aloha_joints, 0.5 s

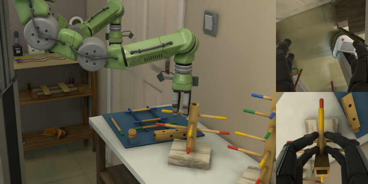R joints -6 17 36 51 133 129 63, 594 -148 176, 2 0 -100, 24 97 0, 10, tips 18 -14 147, 18 12 146, -18 12 147, -18 -14 146. L joints 48 -19 58 74 60 -148 110, 332 477 188, 0 0 -100, 13 -99 0, 126, tips 18 74 147, 18 -74 147, -18 -74 147, -18 74 147. Torso joints 836. Base. Camera 414 -1392 712, 2 94 -35, 100 -1 3
[0.842, -0.331, 1.004, 1.297, 1.052, -2.584, 1.916, 1.00, 0.018, 0.074, 0.147, 0.018, -0.074, 0.147, -0.018, -0.074, 0.147, -0.018, 0.074, 0.147, -0.098, 0.295, 0.629, 0.893, 2.324, 2.257, 1.099, 0.08, 0.018, -0.014, 0.147, 0.018, 0.012, 0.146, -0.018, 0.012, 0.147, -0.018, -0.014, 0.146, 0.836, 0.000, 0.000, 0.000]

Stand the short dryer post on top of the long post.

[0.842, -0.331, 1.005, 1.297, 1.052, -2.584, 1.915, 1.00, 0.018, 0.074, 0.147, 0.018, -0.074, 0.147, -0.018, -0.074, 0.147, -0.018, 0.074, 0.147, -0.109, 0.242, 0.706, 0.918, 2.268, 2.341, 1.054, 0.11, 0.018, -0.015, 0.147, 0.018, 0.014, 0.146, -0.018, 0.014, 0.147, -0.018, -0.014, 0.146, 0.836, 0.000, 0.000, 0.000]
